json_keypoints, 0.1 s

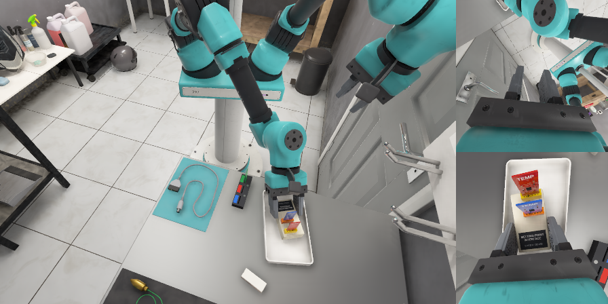R 777 138 28, 66 10 -75, 16 -99 1, 53. L 661 225 308, -22 -19 -96, -73 -61 29, 30. Camera 1057 -35 615, -62 3 -78, -1 100 4
{"right": {"points": [698.2, 125.8, 117.7, 770.9, 173.9, 27.5, 782.9, 101.6, 28.4]}, "left": {"points": [687.4, 246.9, 422.5, 642.3, 209.1, 314.9, 679.2, 240.0, 300.3]}}

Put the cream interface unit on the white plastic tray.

{"right": {"points": [698.0, 126.0, 116.7, 769.8, 180.4, 26.4, 784.0, 95.2, 27.7]}, "left": {"points": [687.6, 246.8, 422.4, 642.3, 209.1, 314.9, 679.3, 240.0, 300.3]}}
